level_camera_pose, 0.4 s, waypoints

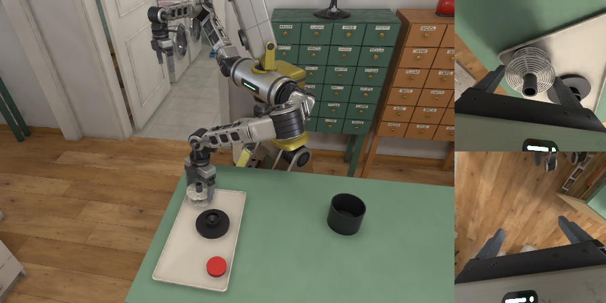R -292 509 1283, 0 100 0, 55 0 -83, 110. L -133 767 760, -11 99 -11, 72 0 -70, 99. Base. Camera 816, -3 62 79, 100 4 0
R427627571500600500555500417110 L467692440489599489572500430099 B500500500

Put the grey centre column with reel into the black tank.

L467691440491599491572500430101
